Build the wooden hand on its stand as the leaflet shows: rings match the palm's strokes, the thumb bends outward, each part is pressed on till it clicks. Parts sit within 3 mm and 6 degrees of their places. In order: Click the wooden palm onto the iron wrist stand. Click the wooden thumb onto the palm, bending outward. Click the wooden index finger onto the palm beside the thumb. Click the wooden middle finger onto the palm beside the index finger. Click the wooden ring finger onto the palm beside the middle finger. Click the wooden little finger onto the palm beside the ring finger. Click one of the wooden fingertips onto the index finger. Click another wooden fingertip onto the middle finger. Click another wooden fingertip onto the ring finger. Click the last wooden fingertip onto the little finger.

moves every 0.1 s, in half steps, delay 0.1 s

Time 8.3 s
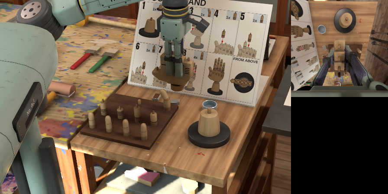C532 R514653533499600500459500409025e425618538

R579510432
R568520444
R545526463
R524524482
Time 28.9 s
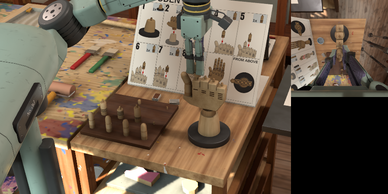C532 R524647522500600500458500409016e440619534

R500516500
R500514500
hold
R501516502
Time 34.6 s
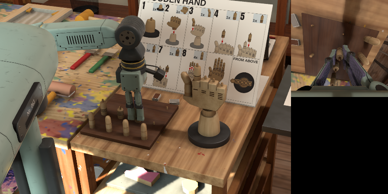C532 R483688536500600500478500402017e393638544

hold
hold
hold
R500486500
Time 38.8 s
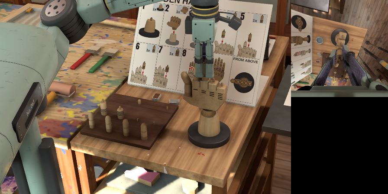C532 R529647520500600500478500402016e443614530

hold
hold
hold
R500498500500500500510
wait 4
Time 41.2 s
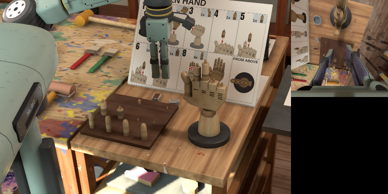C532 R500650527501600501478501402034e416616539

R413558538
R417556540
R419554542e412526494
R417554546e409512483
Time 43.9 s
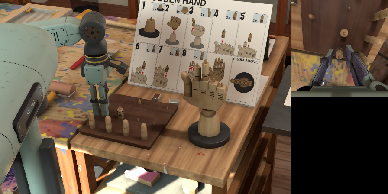C532 R457688547500600500478500402034e368637535

hold
hold
hold
hold
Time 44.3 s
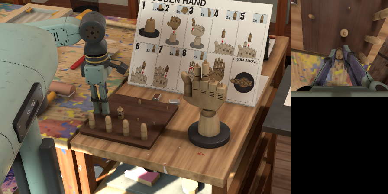C532 R457689547500600500478500402017e368637535

hold
hold
hold
hold
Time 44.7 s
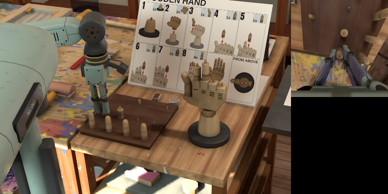C532 R457689547500600500478500402016e368637535

R500484500
R504464499
R521446491
R543434485
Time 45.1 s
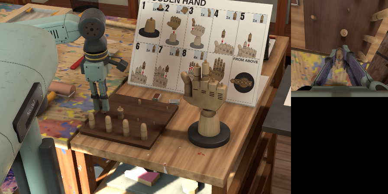C532 R458685547500600500478500402016e368635535

R565426476
R574422471
R580424469
R580426469
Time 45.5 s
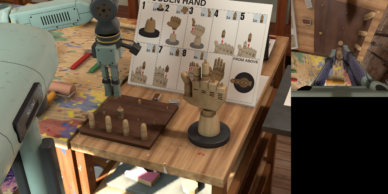C532 R469670542500600500478500402016e381626538

R580428469
R583428470
R583432470
R584434469
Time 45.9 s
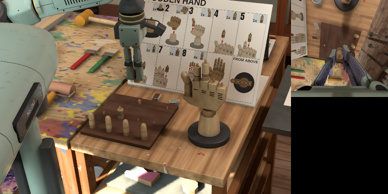C532 R489653535500600500478500402016e403614537

R586434467
R586438467
R590440467
R592446465
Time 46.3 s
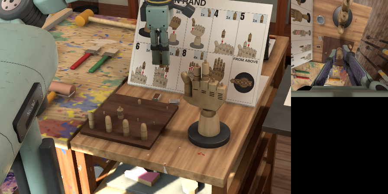C532 R504640529500600499478499402016e419608534

R596454465
R595468466
R584492469
R566520475
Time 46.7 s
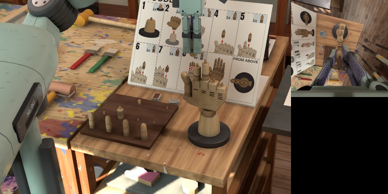C532 R524631521499600499478499402016e441604525

R540552487
R519570495
R504562502
R498540501
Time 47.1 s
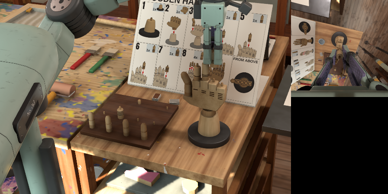C532 R534641517500600500478500402016e448609524

R499518498
R500506500
hold
hold
hold
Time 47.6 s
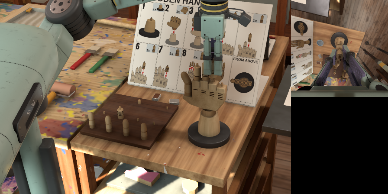C532 R534644517500600500478500402016e447610525

R500502500
R503506500
R503512500
R500516500
R500518500
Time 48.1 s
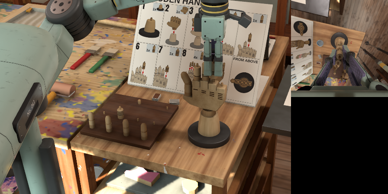C532 R534646517500600500478500402016e447610526

R500518500
R500518500
R500514500
R501516502
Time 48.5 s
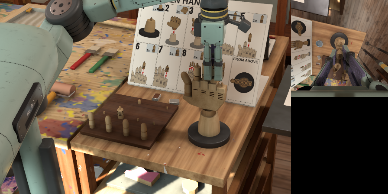C532 R534648517501600500478500402016e447611527

hold
R501510502
R501506502
R501500502
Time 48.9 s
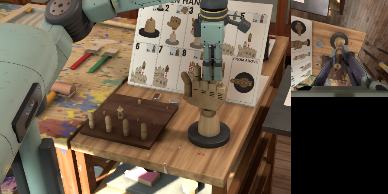C532 R534649517501600500478500402016e447611527

R501496502
hold
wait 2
R500500500
hold
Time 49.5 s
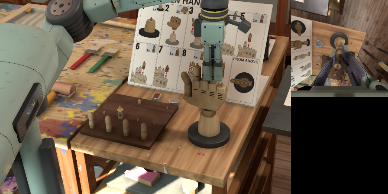C532 R534649517500600500478500402016e447611527

hold
hold
R500500500500500500510
hold
hold
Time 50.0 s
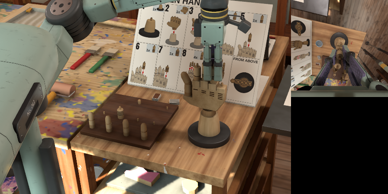C532 R534649517500600500478500402019e447611527

hold
R500492500500500500507
R500474500
R500454500
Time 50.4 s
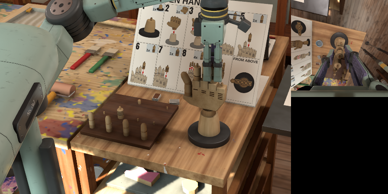C532 R534646517500600500478500402034e447610526

R494438502
R479440509
R449464519
R423498528e428502534
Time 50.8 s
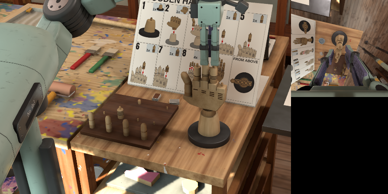C532 R529635519500600500478500403034e444606525

R407524536e413528554
R402542537e406538554
R399554536
R404558535
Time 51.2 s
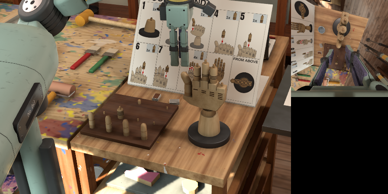C532 R509643527501600500478501402034e424612535

R408562535
R408568535
R413568531e404530510
R415570530e407530503
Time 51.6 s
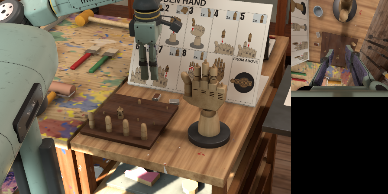C532 R492655533501600500478500402034e408618539

R416574529
R423576528
R433576524
R451566518
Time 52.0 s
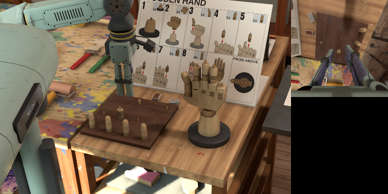C532 R474672540501600500478500402034e385628540

R471548512
R486530505
hold
hold
